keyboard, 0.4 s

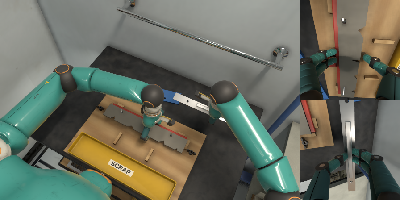R 233 770 442, 16 94 30, 44 -34 83, 6, tips 0 -12 145, 12 11 146, -12 11 146. L 5 866 423, 0 100 2, -47 1 -88, 62, tips 0 40 139, 12 -39 140, -12 -39 140. Base. Camera 916, 0 84 54, 100 0 0

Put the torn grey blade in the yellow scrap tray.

R> x6 L> f10
